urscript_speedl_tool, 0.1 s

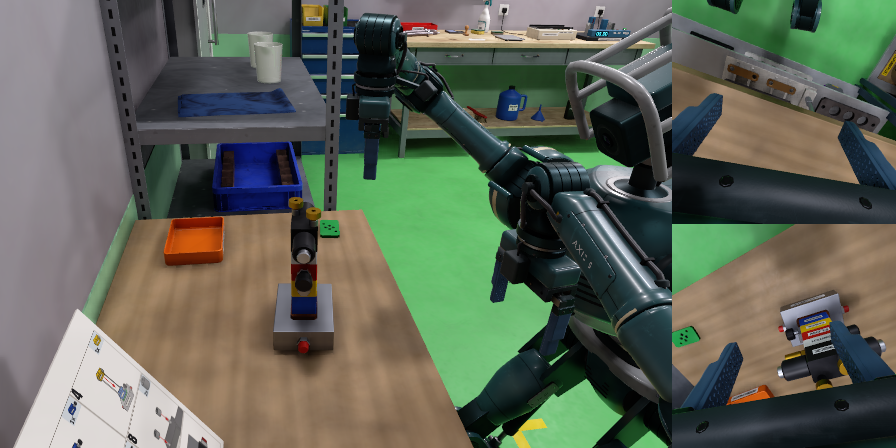R 70 320 820, 0 100 1, -6 1 -100, 83. L 285 459 575, 0 100 0, 30 0 -95, 110. Base. Camera 646, 2 48 88, 100 -3 0

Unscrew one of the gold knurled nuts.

speedl(in_tool([-0.108, 0.112, -0.068, 0.00, 0.00, 0.63]), a=5) # right
rq_move(145) # right
speedl(in_tool([0.000, 0.000, 0.000, 0.00, 0.00, 0.00]), a=5) # left
rq_move(0) # left
set_base([0.000, 0.000, 0.00])
